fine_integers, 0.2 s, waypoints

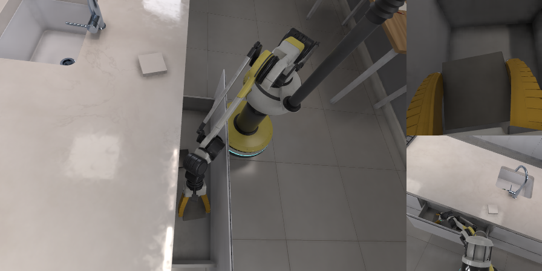R 423 690 148, -9 59 -80, 99 17 0, 96. Camera 535 779 1127, -13 -43 -90, -99 -2 15
42344,68964,14804,-16801,-19881,-5588,9579

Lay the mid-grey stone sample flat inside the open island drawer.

42922,66405,12404,-16834,-19948,-5492,8048
